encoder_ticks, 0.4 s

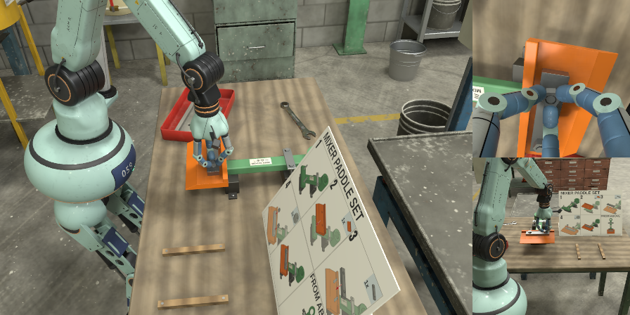R joints 14 13 117 3 42 165, 392 -100 123, 0 0 -100, -100 3 0, 14, tips 0 -15 146, 12 7 146, -15 7 146. Torso joints 274. Base. Camera 683 -879 783, -22 75 -62, 97 24 -4
2210,2198,3379,2085,2526,3929,14,0,-15,146,12,7,146,-15,7,146,274,0,0,2048

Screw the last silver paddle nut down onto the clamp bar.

2210,2198,3379,2086,2527,3755,26,0,-22,147,18,11,146,-20,11,146,274,0,0,2048
